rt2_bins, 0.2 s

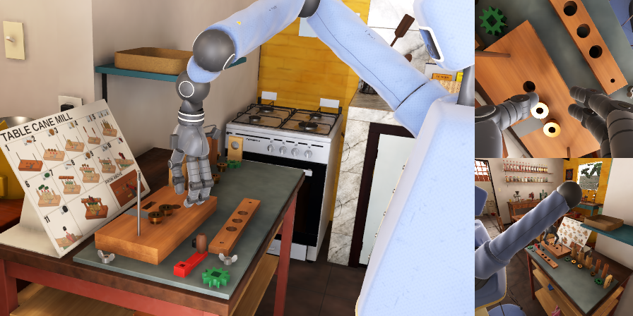R 613 134 113, 5 -4 -100, -92 40 -6, 46, tips 0 -35 177, 15 33 178, -15 34 178. Base. Camera -29 1018 573, 47 -82 -32, -85 -52 6

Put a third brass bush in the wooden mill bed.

0 119 90 127 133 121 86 178 128 128 128 128 128 128 128 128 128 128 128 128
